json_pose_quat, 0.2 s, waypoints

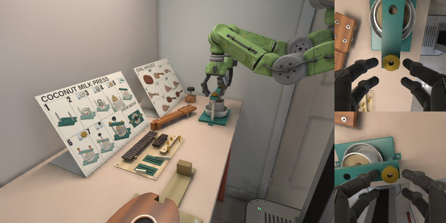R 446 -158 161, 0 -1 -100, -12 -99 1, 40, tips 18 -28 147, 18 27 147, -18 28 147, -18 -28 147. L 466 20 161, 0 0 -100, -100 -1 0, 40, tips 18 28 147, 18 -28 146, -18 -28 147, -18 28 147. Base. Camera 319 880 440, 38 -84 -40, -91 -41 -1
{"right": {"position": [0.446, -0.158, 0.161], "rotation": [0.003, 0.998, -0.061, -0.001], "gripper": 0.040, "thumb": [0.018, -0.028, 0.147], "index": [0.018, 0.027, 0.147], "middle": [-0.018, 0.028, 0.147], "ring": [-0.018, -0.028, 0.147]}, "left": {"position": [0.466, 0.020, 0.161], "rotation": [0.002, -0.709, 0.705, -0.001], "gripper": 0.040, "thumb": [0.018, 0.028, 0.147], "index": [0.018, -0.028, 0.146], "middle": [-0.018, -0.028, 0.147], "ring": [-0.018, 0.028, 0.147]}, "base": [0.000, 0.000, 0.000]}

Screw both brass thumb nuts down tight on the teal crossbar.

{"right": {"rotation": [0.002, 0.998, -0.070, -0.001], "ring": [-0.018, -0.027, 0.146]}, "left": {"rotation": [0.002, -0.703, 0.711, -0.001], "gripper": 0.027, "thumb": [0.018, 0.019, 0.147], "index": [0.018, -0.020, 0.146], "middle": [-0.018, -0.020, 0.147], "ring": [-0.018, 0.020, 0.147]}}
